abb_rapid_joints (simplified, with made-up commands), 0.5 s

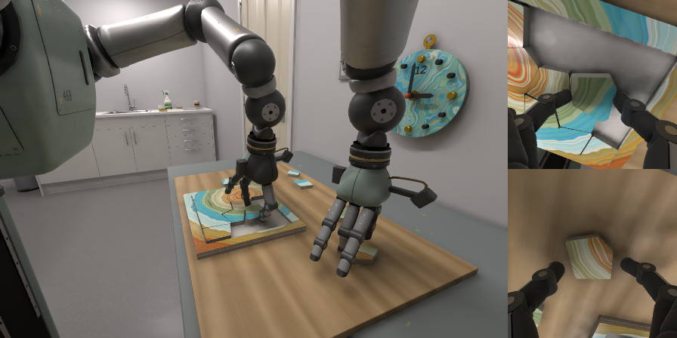R joints 109 33 -125 93 -65 14 -53, 570 -236 45, 0 -1 -100, -93 -36 1, 61, tips 0 -40 145, 23 103 129, 0 38 147, -23 103 129. L joints 109 -10 -117 91 -69 22 -70, 440 -52 50, -4 18 -98, 21 -96 -18, 43, tips 0 32 145, 23 -92 138, 0 -29 147, -23 -91 138. Torso joints 672. Base. Camera 268 -501 305, 34 89 -31, 93 -36 -2
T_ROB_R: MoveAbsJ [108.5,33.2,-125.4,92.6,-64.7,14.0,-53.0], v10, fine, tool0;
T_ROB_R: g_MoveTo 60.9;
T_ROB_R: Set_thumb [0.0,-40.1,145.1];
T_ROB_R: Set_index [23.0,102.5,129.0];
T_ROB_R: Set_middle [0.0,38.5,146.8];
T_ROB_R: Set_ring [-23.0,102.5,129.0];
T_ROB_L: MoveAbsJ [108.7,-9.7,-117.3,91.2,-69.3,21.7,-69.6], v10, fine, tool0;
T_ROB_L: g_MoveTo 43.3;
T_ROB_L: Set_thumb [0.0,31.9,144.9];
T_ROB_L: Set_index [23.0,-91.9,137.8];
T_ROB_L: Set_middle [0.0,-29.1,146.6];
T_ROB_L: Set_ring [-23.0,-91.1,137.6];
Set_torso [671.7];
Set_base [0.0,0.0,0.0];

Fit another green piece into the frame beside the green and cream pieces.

T_ROB_R: MoveAbsJ [107.1,33.0,-125.6,92.1,-63.8,13.1,-53.1], v30, fine, tool0;
T_ROB_R: g_MoveTo 43.0;
T_ROB_R: Set_thumb [0.0,-31.0,145.2];
T_ROB_R: Set_index [23.0,102.4,128.9];
T_ROB_R: Set_middle [0.0,28.9,146.8];
T_ROB_R: Set_ring [-23.0,102.4,128.9];
T_ROB_L: MoveAbsJ [108.7,-8.6,-116.9,92.6,-69.1,21.1,-69.1], v20, fine, tool0;
T_ROB_L: g_MoveTo 49.6;
T_ROB_L: Set_thumb [0.0,35.6,145.0];
T_ROB_L: Set_index [23.0,-93.9,135.8];
T_ROB_L: Set_middle [0.0,-33.1,146.7];
T_ROB_L: Set_ring [-23.0,-94.1,135.6];
Set_base [-0.1,0.1,0.0];
